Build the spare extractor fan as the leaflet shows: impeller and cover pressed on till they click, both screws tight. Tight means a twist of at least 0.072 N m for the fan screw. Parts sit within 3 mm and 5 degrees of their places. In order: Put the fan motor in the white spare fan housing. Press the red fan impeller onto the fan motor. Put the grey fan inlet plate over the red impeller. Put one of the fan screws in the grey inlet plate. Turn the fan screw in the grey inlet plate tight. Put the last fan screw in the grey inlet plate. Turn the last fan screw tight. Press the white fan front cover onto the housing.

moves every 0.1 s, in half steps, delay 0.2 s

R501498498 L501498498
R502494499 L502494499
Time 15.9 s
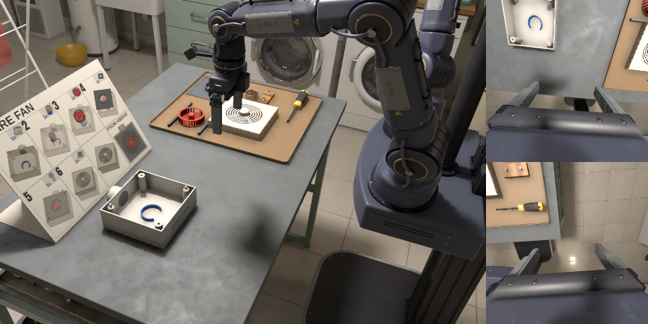C538 R594646619500600500536500593110e643558565 L498641469500600500536500593110e561561427

R502480499e500482500 L502480499e500482500
R502462499e500464500 L502462499e500464500
R501448498e500454500 L501448498e500454500
R501446498e501454498 L501448498e500454500
R502450499e500456500 L502450499e500456500
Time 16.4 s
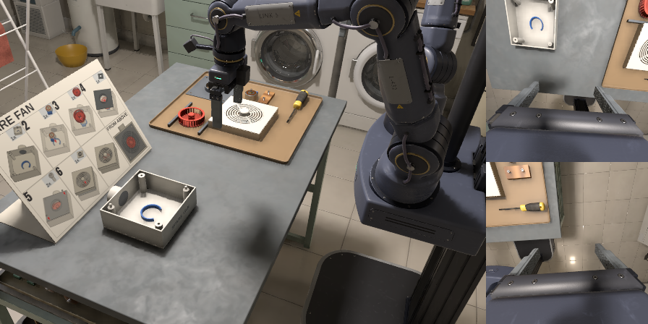C538 R594640619500600500536500593110e643554565 L498636469500600500536500593110e561557427

R502456499e498456501 L502456499e498456501
R501470498e497458505 L501468498e496458501
R501484498
hold
hold
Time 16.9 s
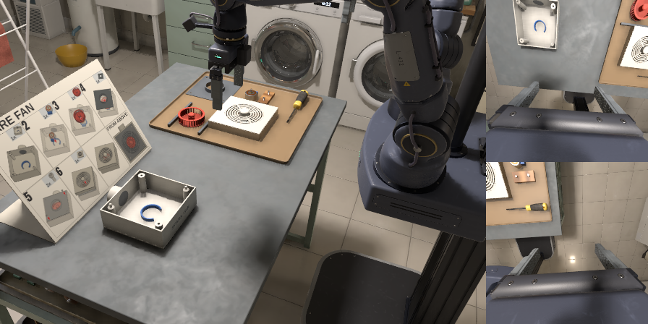C538 R594630619500600500536500593110e643542565 L498625469500600500536500593110e561546427

hold
hold
B501501501
B506505506
B515514515
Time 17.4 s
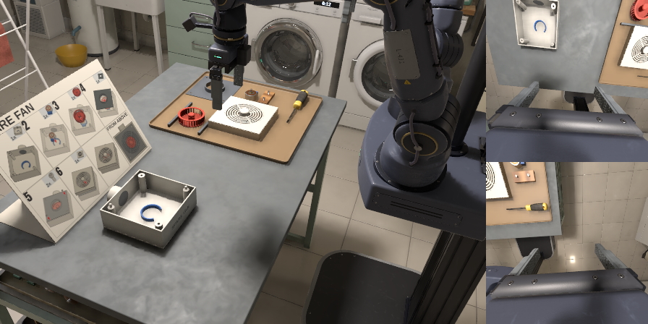C538 R594630619500600500536500593110e642542565 L498625469500600500536500593110e561545427

B525524525
B535533534
B541539540
B545543545
B546545547
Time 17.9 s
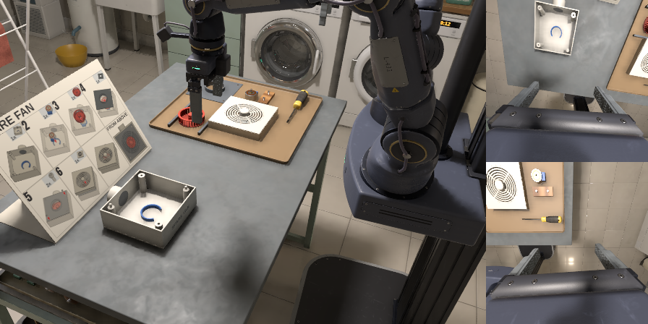C538 R564630607500600500527500596110e617542558 L482625448500600500527500596110e548545413

B546545547
B543542544
B536535537
B530529531
B521519520
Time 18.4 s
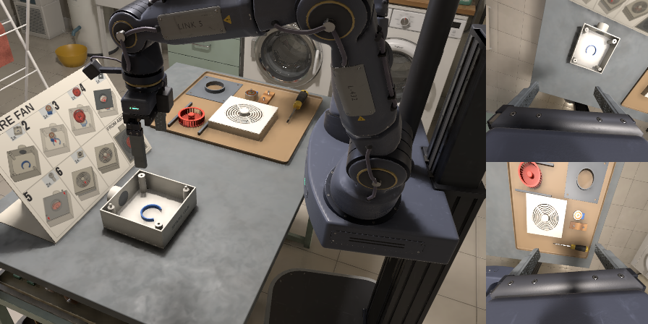C538 R516630582500600500512500599110e577542541 L460626412500600500512500599110e532545388

B511509510
hold
hold
hold
hold
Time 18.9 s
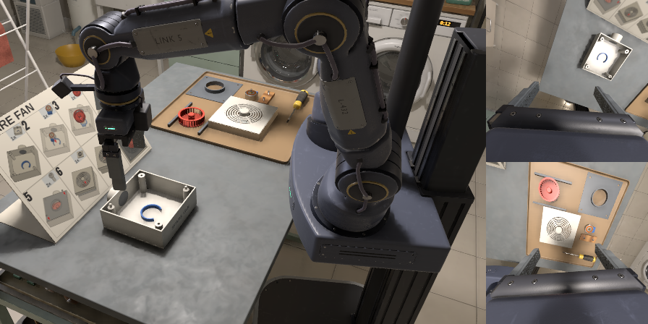C538 R506630575500600500508500600110e568541537 L457625403500600500508500600110e529545381

hold
hold
hold
R506514506500492500467 L514498488500494500500
R508534514500482500500 L528500472500488500500
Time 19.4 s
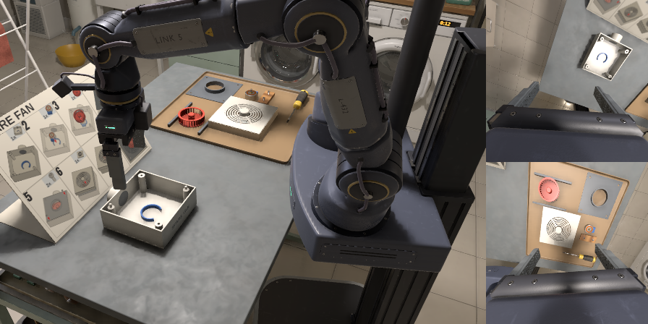C538 R506630575500600500508500600110e568542537 L456625403500600500508500600110e528545382

R512552522500472500500 L549498453500480500500
R514562526500464500500 L567498439500474500500
R516568528500460500500 L579498427500470500500
R514572530500460502500 L583500421500468500500
R514570530500462502500 L581498421500468500500
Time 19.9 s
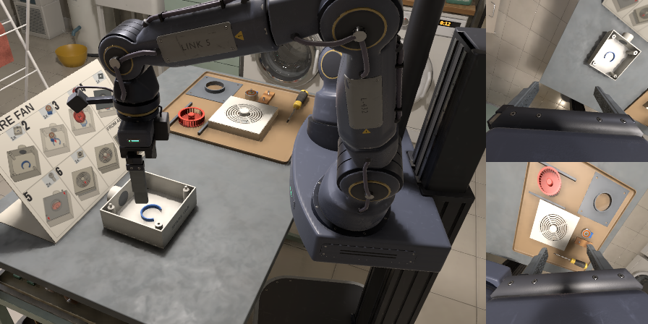C538 R508643581501600500482501598077e563544542 L469625391500600500489500599110e542541377

R514570530502462500500 L581498421500466500500
R514570530502460500500 L585498421500466500500
R514568530500460502500 L585500421500466500500
R516568532500462502500 L583500423500466500500
R516568532502462500500 L581500423500466498500
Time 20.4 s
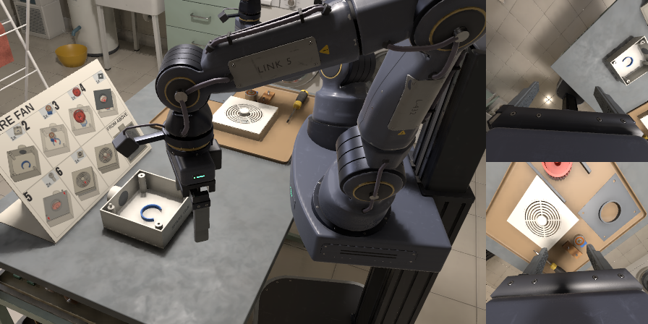C538 R511662589500600499449501586077e557551552 L490625371499600500461499592110e564540374

R516566534502460500500 L579498427500468498500
R516564536500460500500 L571498431500472500500
R516558534500466502500 L553500451498480500500
R514548530502470502500 L534500466498486498500
R512536524502476500500 L518498482
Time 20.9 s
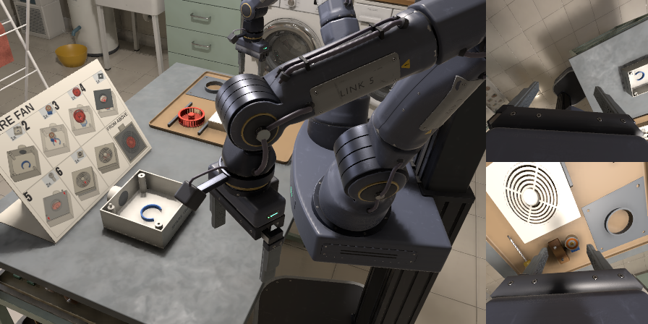C538 R515679598500600499423501564077e554562563 L508625354499600500438499579110e579540377

R508524518500484500500 L508498492500498500500
R506516512500490500500 L502500498
R504508508502494500500
R502504504502496500500
R502504502500498500500
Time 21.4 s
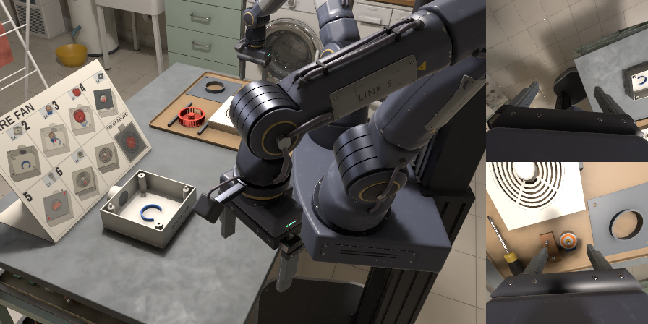C538 R516686602500600500415500553077e553567568 L511625352500600500436500577110e580541378

hold
hold
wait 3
R502496498 L502500496
hold
hold
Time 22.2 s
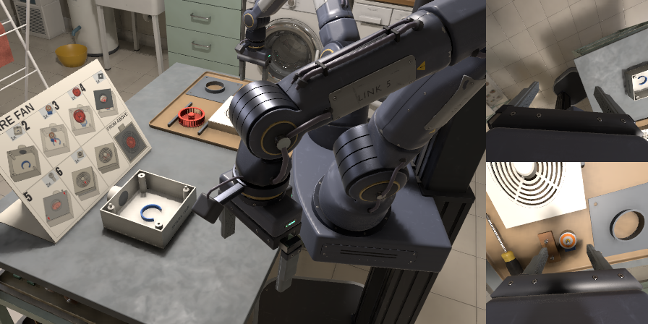C538 R517686603500600500415500552077e553568568 L511625352500600500436500577110e580541377

R502498498
hold
R502500498500500500483
R498512496
R494524494500502502500
R492536494
R496542496500502500500
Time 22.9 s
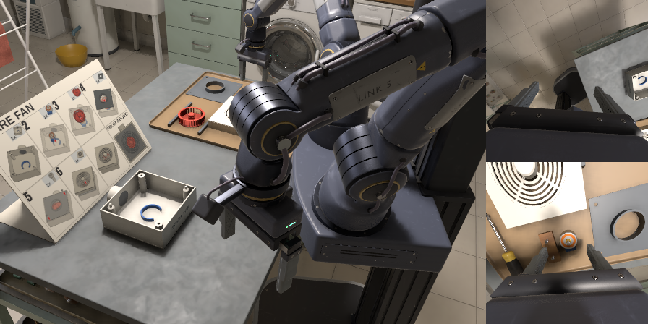C538 R516688602500600500415500552077e553569569 L511625352500600500436500577110e580540378

R498538498
R500528498
R502518500
R502510500
R502506500
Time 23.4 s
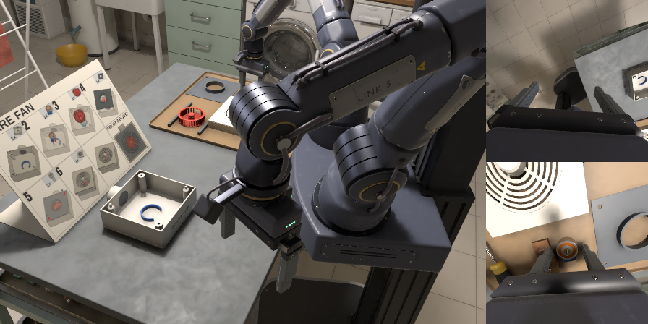C538 R515697601500600500415500553060e549575572 L511625352500600500436500577110e580540378

R502504498
R502502498
hold
hold
R500498500500500500460
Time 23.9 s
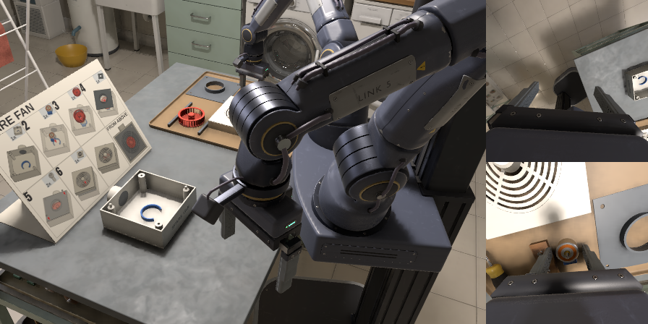C538 R515698602500600500415500553060e549575572 L511625352500600500436500577110e580540378

R500498500500500500460
R500498498500500500460
hold
R502498498502500502460
R502498500502500502460
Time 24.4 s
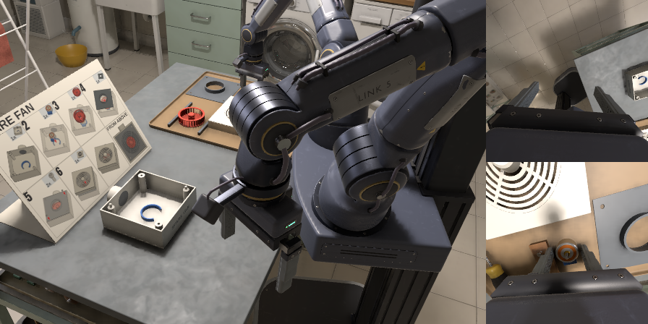C538 R515698602500600500415500553043e549575572 L511625352500600500436500577110e580540378

R502498500500500500490
R502500500500500500490
R502492498500500500490
R502478498
R500456500
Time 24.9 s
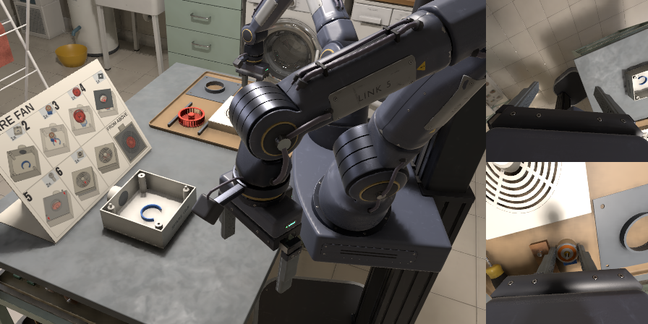C538 R515698602500600500415500553043e549575572 L511625352500600500436500577110e580540378

R500434500
R498422490500504500500
R490422472500508500500
R477440446500516500500
R465468418500522500500
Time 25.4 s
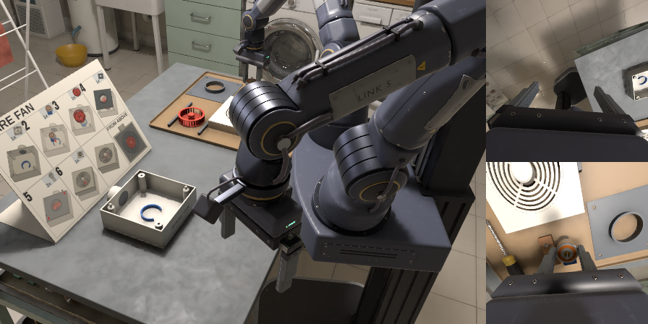C538 R515685600500600500416499555043e552567568 L511625352500600500436500577110e580540378

R457488397500528500500
R455494391500530500500
R455496391498532500500
R455496391498532500500
R453496391500532500500
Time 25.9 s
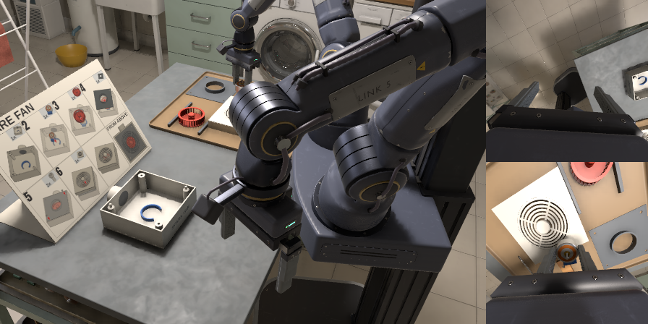C538 R504679575500600500432499574043e546557555 L511625352500600500436500577110e580540378

R453496389500532500500
R455496391500532500500e458494464
R457496393500530500500
R455496389498532500500
R455496393498532500500
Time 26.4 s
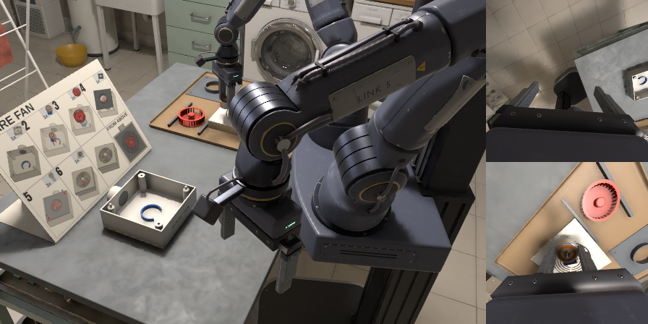C538 R492678547500600501455499589043e535554545 L511625352500600500436500577110e580540378

R455496391500532500500
R455496393500530500500
R455496393500530500500
R455496391500532500500
R455494393500532502500
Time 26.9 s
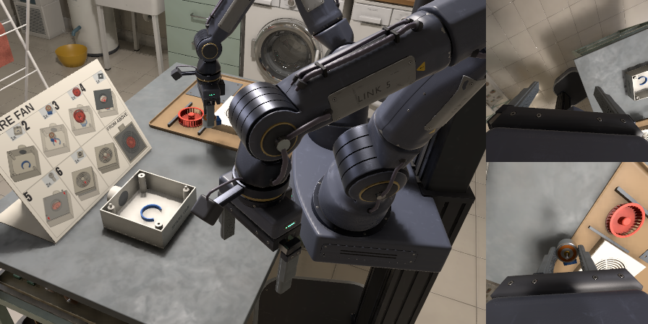C538 R480678519500600501482499598043e523555530 L510625352500600500436500577110e580540378

R455494391498532502500
R455496395498530500500
R455498391500530500500
R455496393500532500500
R455496393500532502500
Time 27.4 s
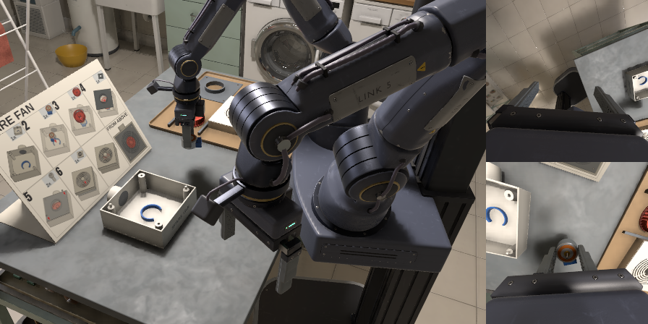C538 R469677494501600501507499600043e515557515 L511625352500600500436500577110e580540378

R453496393498532502500
R455498393500530500500
R455502395500530500500
R459508402500528502500
R467510420498524502500
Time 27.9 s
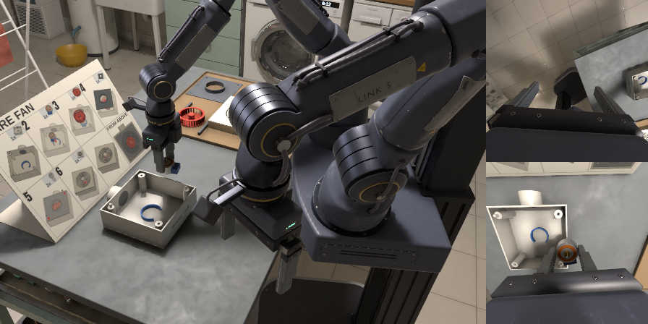C538 R456677463501600501537499593043e507565491 L511626351500600500436500577110e580540378

R479510446498516502500
R488506472498510500500
hold
R500498500
hold
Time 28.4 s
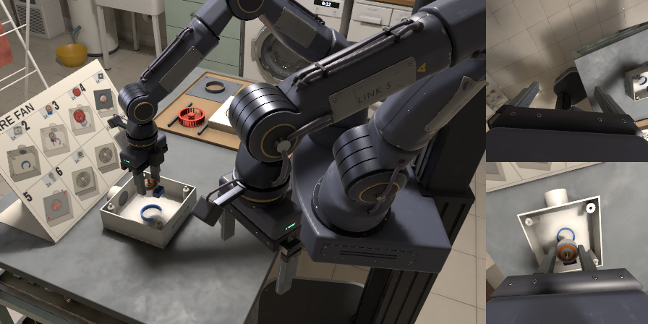C538 R451680450501600500549500587043e504572481 L510626351500600500436500577110e580540378

hold
hold
hold
R502498504
R502498506
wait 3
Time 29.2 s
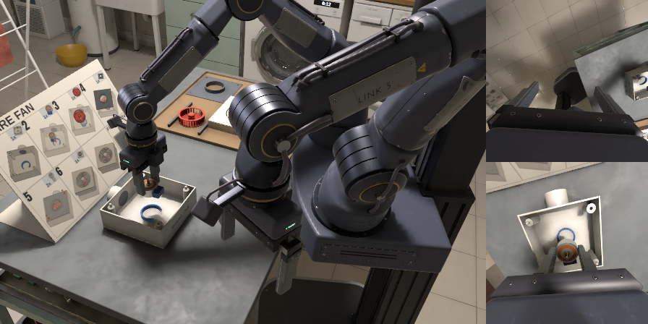C538 R451680451501600500549500587043e504572482 L511626351500600500436500577110e580540378

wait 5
R502508500
R502522500500500502500
R502536500500502502500
R500544498500502502500
R500550498500502502500
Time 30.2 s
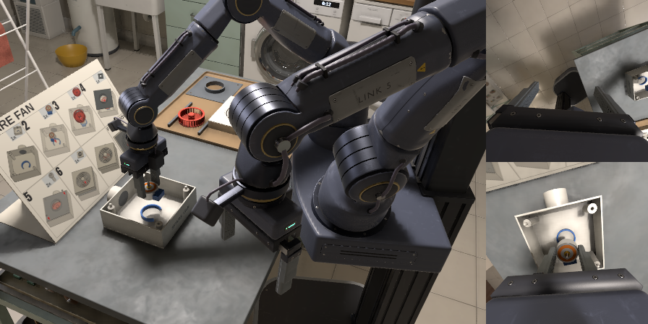C538 R451684450500600500549500587043e503574480 L511626351500600500436500577110e580540378

R500546500
R502536502
R502524502
R502518502
R502514502
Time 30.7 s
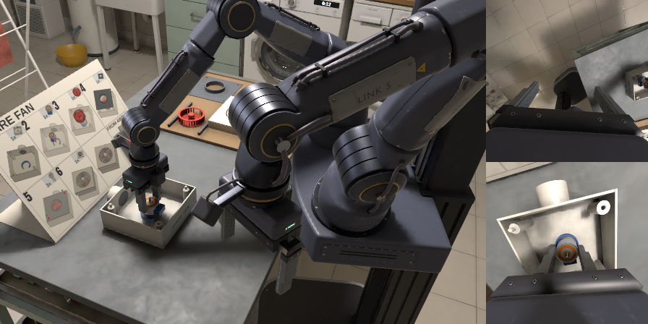C538 R450695450499600500550500587043e499581478 L510626351500600500436500577110e580540378

R502510502
R502508500
R502506500
hold
R502500502
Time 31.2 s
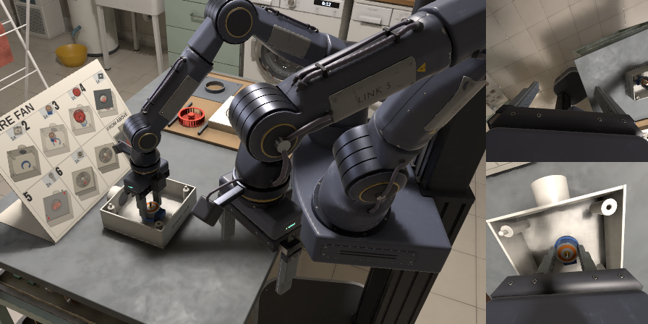C538 R451698450499600500550500587043e499583477 L511626351500600500436500577110e580540378

hold
hold
R502500502500500500513
hold
hold
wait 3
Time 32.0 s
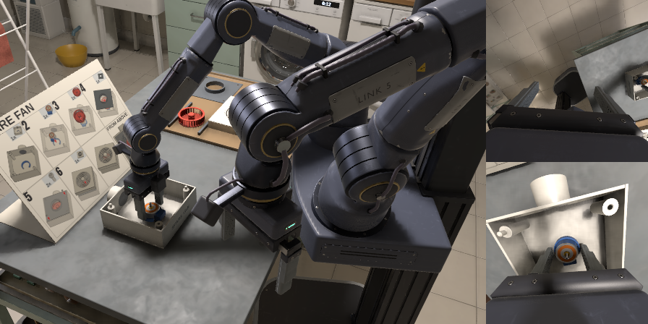C538 R450699450499600500550500586056e498584477 L510626351500600500436500577110e580540378

R502488502
R502472502
R502444502
R502416502
R504408518500500500495
R507420544
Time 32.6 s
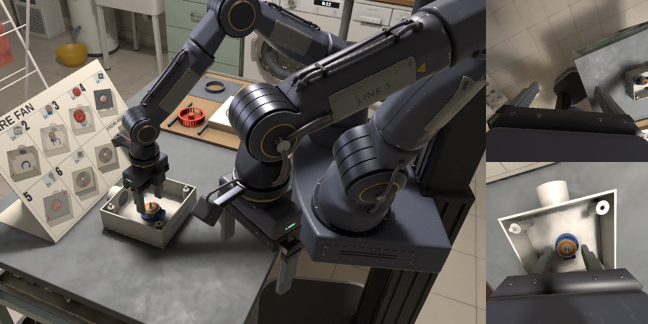C538 R450689450499600500550500586056e501577479 L510626351500600500436500577110e580540378

R513450576
R515476602
R517496614e507474574
R519500618e507478576
R519500616e509482572
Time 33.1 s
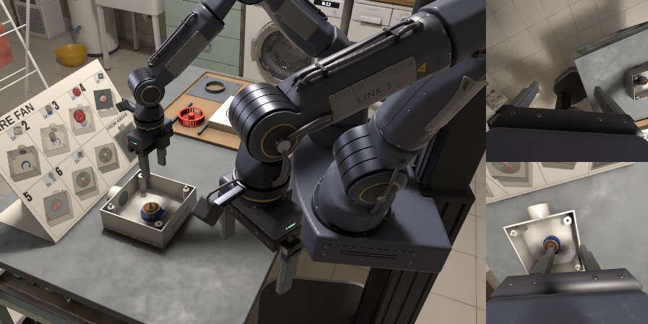C538 R453677467499600500550500587051e506567489 L511626351500600500436500577110e580540378

R519500618
R519502618 L504498502
R519502620
R519502620
R519500620
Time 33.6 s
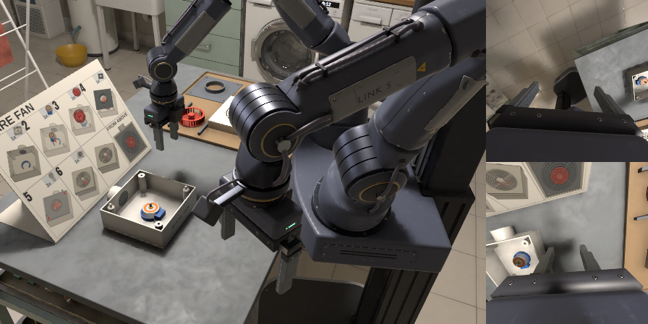C538 R457678496499600500550500587051e509562508 L511625351500600500436500577110e580540378

R517500616
R517500616
R519502616
R519502614
R517508614
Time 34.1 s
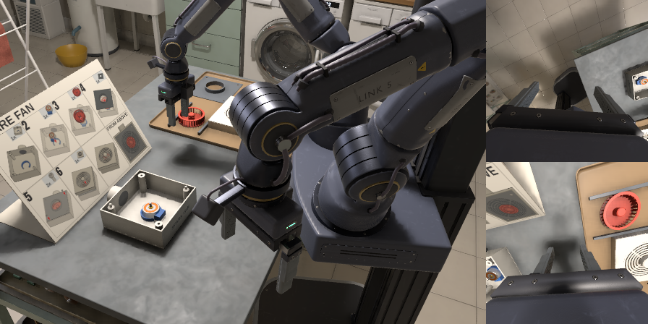C538 R461678530499600500550500587051e514561528 L511625352500600500436500577110e580540378

R515518612
R515526596
R513530574
R509526552
R506522532
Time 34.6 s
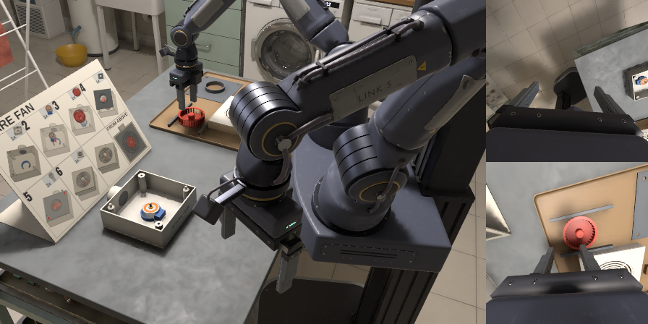C538 R464683554499600500550500587051e516566540 L511625352500600500436500577110e580540378

R504514520
R502510512
R502506508
R504504506
hold
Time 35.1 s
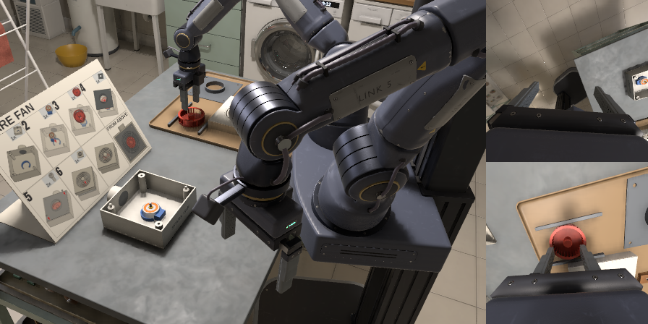C538 R465688562499600500550500587051e515571545 L511625352500600500436500577110e580540378

hold
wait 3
R500498498
hold
hold
hold
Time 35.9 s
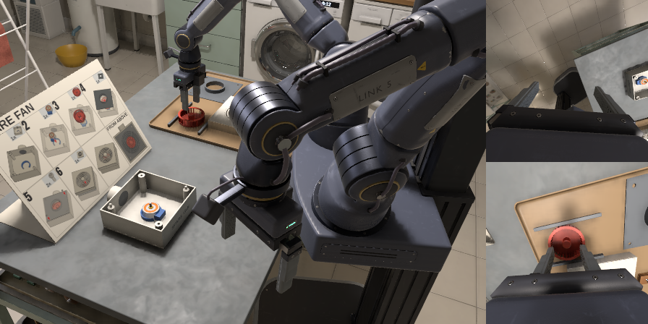C538 R465688562499600500550500586051e515571545 L511625352500600500436500577110e580540378

R502512498500500498487
R502526498
R502540498
R502544498
R502538498
R502526500
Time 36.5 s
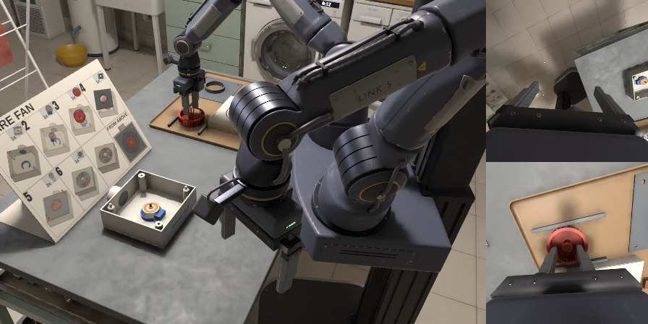C538 R465694562500600500550500586038e513574545 L511625352500600500436500577110e580540378

R502518500
R502512500
R502508500
R502504500
hold
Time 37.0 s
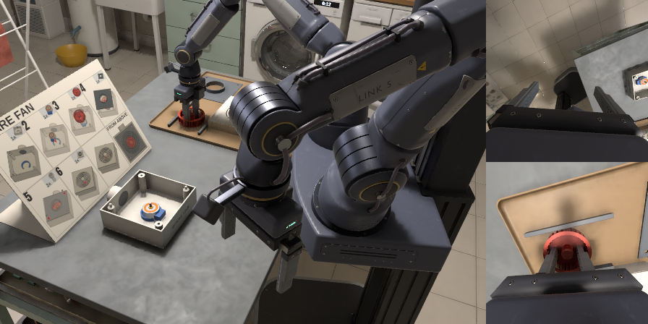C538 R465700562500600500550500586038e510579546 L511625352500600500436500577110e580540378

hold
R500500498500500500462
hold
R502498500
hold
R502498500
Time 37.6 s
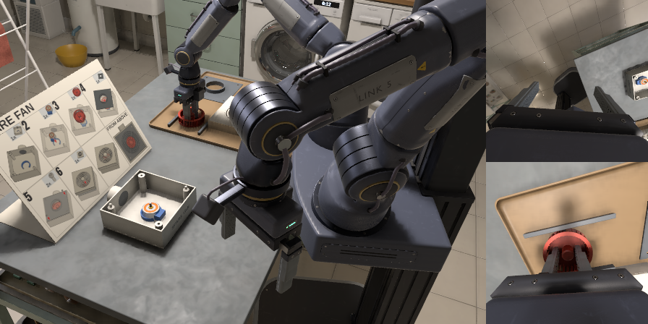C538 R465701561500600500550500586022e509579546 L511625352500600500436500577110e580540378

hold
R502490500
R502472500
R502448500
R500422498
R498416484
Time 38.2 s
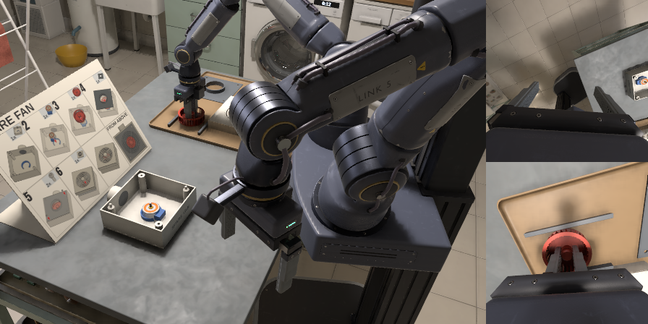C538 R465698562500600500550500586021e510578546 L511625352500600500436500577110e580540378

R496430460
R493456430498496500500
R489478408498494500500
R487492394500494500500
R487496388500494500500
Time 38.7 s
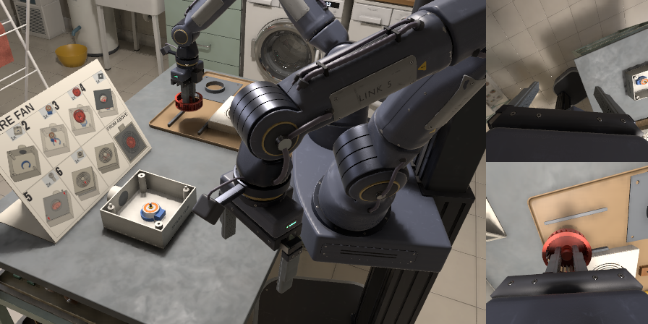C538 R464681552500600500549500587021e516565538 L511625352500600500436500577110e580540378

R487496386500494500500
R487496388500494500500
R487496388500494500500e483498448
R485496390498494500500
R487496390498494500500
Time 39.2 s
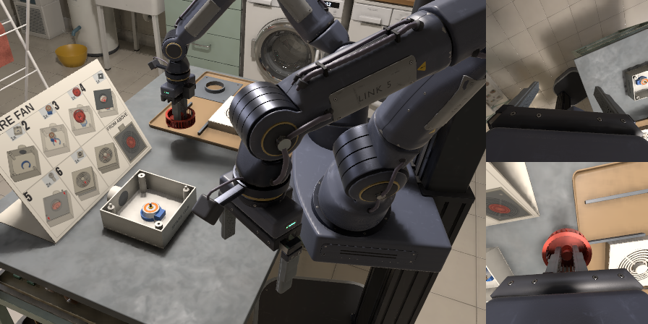C538 R460680523500600500544500590021e511562523 L511625352500600500436500577110e580540378

R487494390500494500500
R487496390
R485496388500494500500
R485496390498494500500
R487496390498494500500
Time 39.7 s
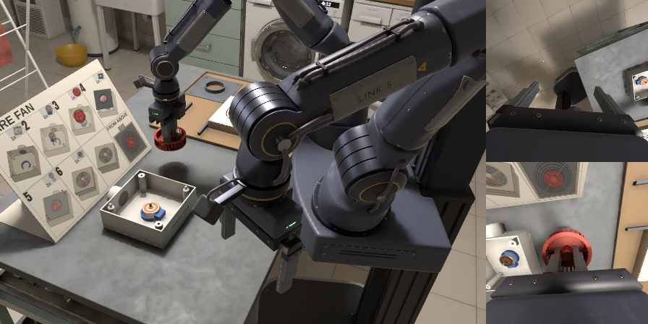C538 R457679494501600500540500592021e507564507 L511625352500600500436500577110e580541378

R487498388500494502500
R487498390500494502500
R487502396500494500500
R489508404
R491512420498496500500
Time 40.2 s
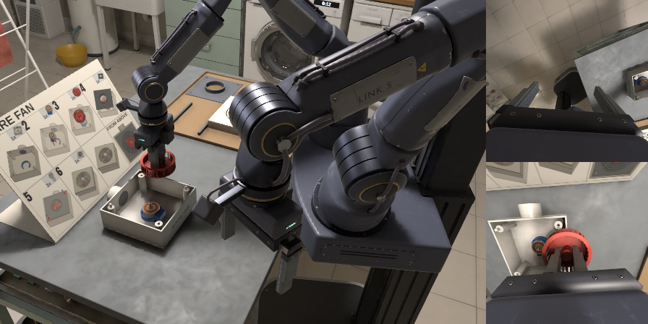C538 R453679468500600500535500594021e505567494 L511625351500600500436500577110e580541378

R495510444
R496506470
R500502488
hold
L502498502
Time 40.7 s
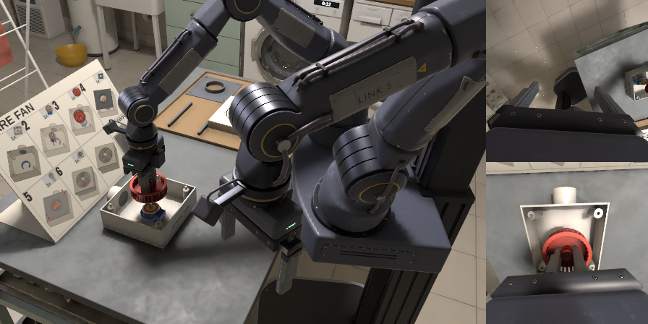C538 R451682450501600500533500594021e502574483 L511625351500600500436500577110e580541378

hold
hold
hold
R502498504
hold
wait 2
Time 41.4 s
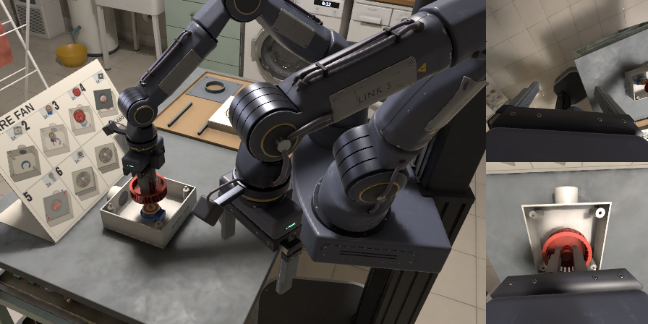C538 R451682450501600499533500594021e502574483 L511625351500600500436500577110e580541378

R502498502
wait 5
R502502502
R502508502502498500500
R502510502
R502510500500500502500
R502510502
R502512502
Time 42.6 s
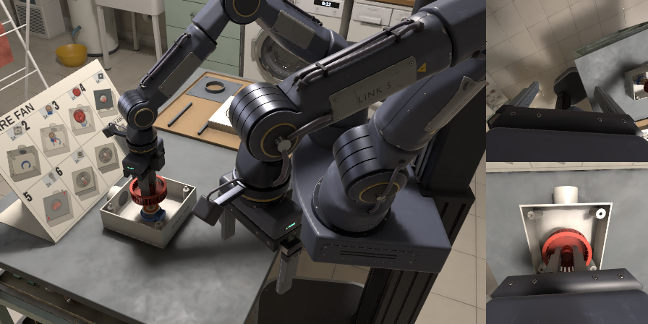C538 R451684450500600500532500595021e502575482 L511625351500600500436500577110e580541378

R502510502
R502510500
R502510502
R500510502
R500510502502500500500
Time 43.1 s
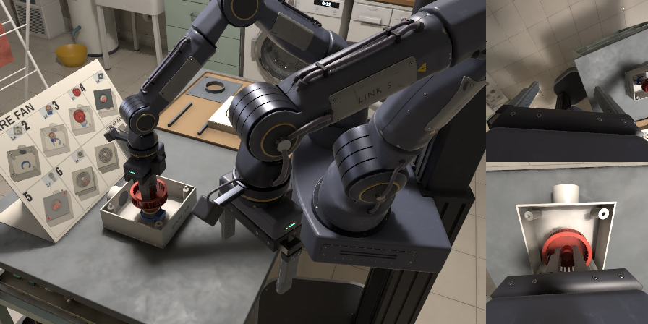C538 R451687450500600500532500595021e501577481 L511625351500600500436500577110e580541378

R502510500
R504510500
R502508502
R502510504
R502510502
